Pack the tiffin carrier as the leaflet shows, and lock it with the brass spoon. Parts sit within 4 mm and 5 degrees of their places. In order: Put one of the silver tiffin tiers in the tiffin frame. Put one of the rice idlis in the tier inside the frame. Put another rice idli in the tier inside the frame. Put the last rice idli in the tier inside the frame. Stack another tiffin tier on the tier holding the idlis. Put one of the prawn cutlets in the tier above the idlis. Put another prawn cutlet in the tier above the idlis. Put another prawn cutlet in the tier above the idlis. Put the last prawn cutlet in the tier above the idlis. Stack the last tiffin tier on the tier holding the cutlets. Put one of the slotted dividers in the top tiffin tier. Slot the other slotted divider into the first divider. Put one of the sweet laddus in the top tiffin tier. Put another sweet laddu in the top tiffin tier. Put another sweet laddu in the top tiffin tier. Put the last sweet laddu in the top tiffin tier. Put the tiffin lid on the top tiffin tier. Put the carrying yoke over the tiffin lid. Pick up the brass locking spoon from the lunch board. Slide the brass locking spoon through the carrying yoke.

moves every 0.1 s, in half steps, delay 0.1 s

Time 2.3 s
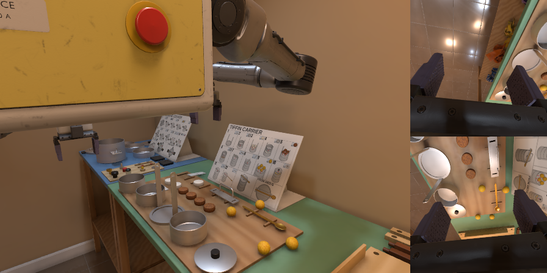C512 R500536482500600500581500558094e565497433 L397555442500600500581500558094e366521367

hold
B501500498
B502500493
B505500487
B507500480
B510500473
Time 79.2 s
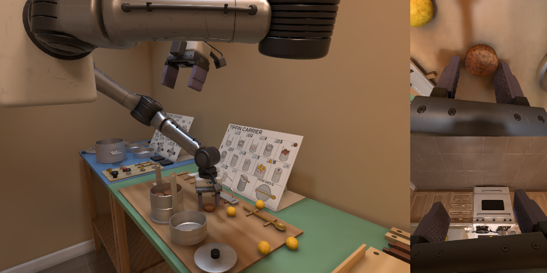C512 R484503408471593480571507430094e533479346 L501612463500600495401500490051e440526502

L500500500500500500496
hold
L500500500500500500497
hold
L500500500500500500497
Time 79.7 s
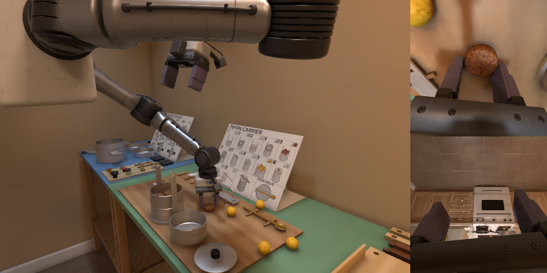C512 R484503408471593480571507430094e533479346 L501612463500600495401500490043e440526502

hold
hold
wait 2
L500468500500500500497
L497436501500500500496
L485408508501502498508
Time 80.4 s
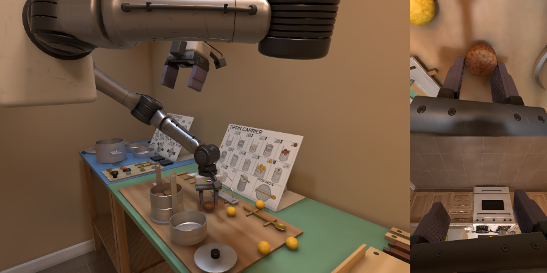C512 R484503408471593480571507430094e533479346 L500606463500600495401500490041e439523506

L465398510e485448575
L435408519499502502500
L413428523499504502500
L398440512499504502500
L397442488499504502500
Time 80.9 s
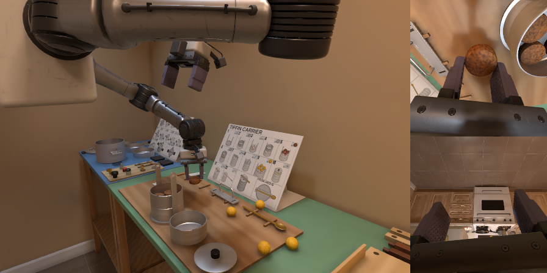C512 R484503408470593480571507430094e533479346 L479581467501600495400501493041e430512527

L409446456499506502500
L422454429499506502500
L438480424
L452510432499504502500
L472536457e508526475
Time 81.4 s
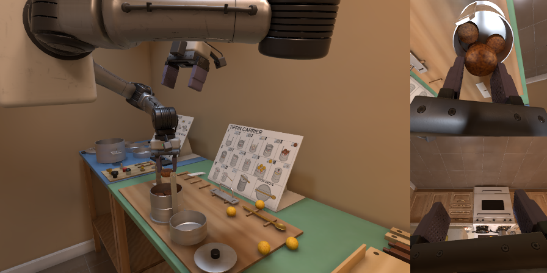C512 R484503408471593480571507430094e533479346 L463575451500600495400500497041e428515527

L490546486
L500532500
hold
L500500500
hold
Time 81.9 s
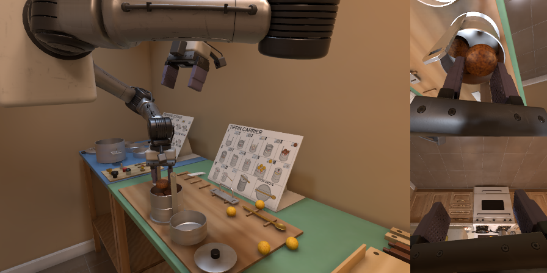C512 R484503408471593480571507430094e533479346 L461582449500600495400500497041e428518524

L500504500
L503522499
L503542497
L502552494
L502550494
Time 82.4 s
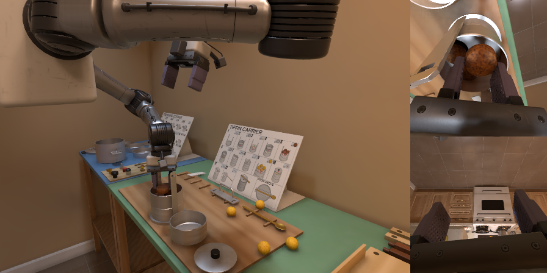C512 R484503408471593480571507430094e533479346 L462591448500600495400499497041e427521522

L501540496
L501526498
L499512497
hold
hold
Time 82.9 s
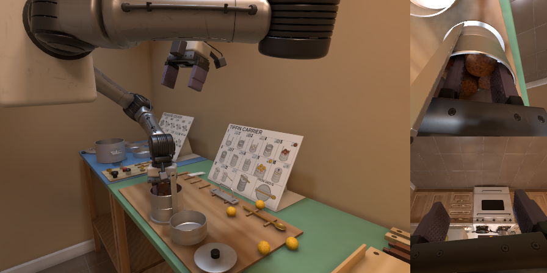C512 R484503408471593480571507430094e533479346 L462596448500600495400500497041e427525520

L500500500501502498510
L500500500501502498505
L500500500500500500500
hold
hold
hold
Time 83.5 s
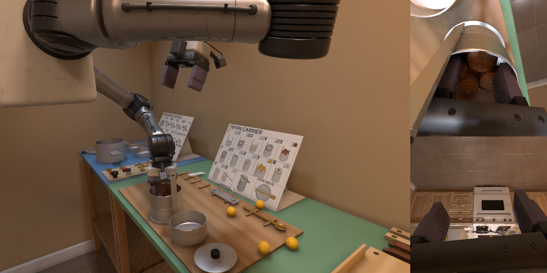C512 R484503408471593480571507430094e533479346 L462596448500600495400500498046e427525520

hold
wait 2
L501472504
R500506500500498500460 L502442507
R503530505504492499460 L501422509
R504560508508484496460 L496410507
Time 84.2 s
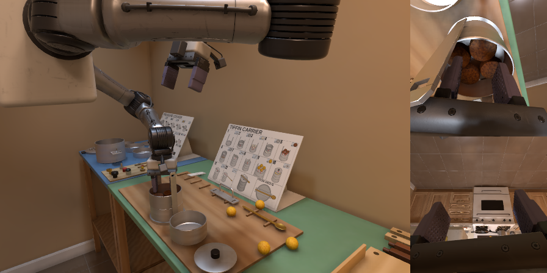C512 R485507409472594480574508433094e533481346 L462583449501600495400501498046e428520523

R503590511512478495500 L495398509497498501500
R504608514516472495500 L493398521e503442537
R504618514516468495460 L482430555494494498500
R504620514515468492460 L472466590490490497500
R498620512515468492460 L463488610488488498500
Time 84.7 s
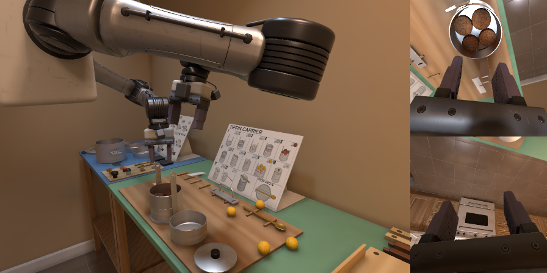C512 R486534412480597486588511454059e529497345 L458564461502600490400502493046e420507537

R494618506515466492465 L464492612488486498500
R484616499514468490500 L467494611488486498500
R473614492514468490500e477548493 L465496611488486498500
R466612487511468491500 L464496612488486498500
R465610485511470491500 L466496613488488498500
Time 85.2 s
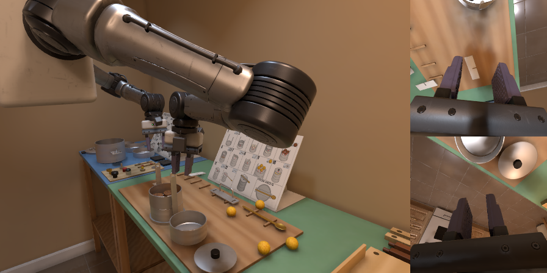C512 R479569411492600494599507488024e523512342 L448562494506597478402502479046e386497553

R464608487511470491500 L467494609488488498500
R467602485509470490500 L467496603487488500500e412462508
R474580490507476492500 L474496582490490499500e436468503
R482556492504484493500 L482498557494494500500
R491528495 L492500527
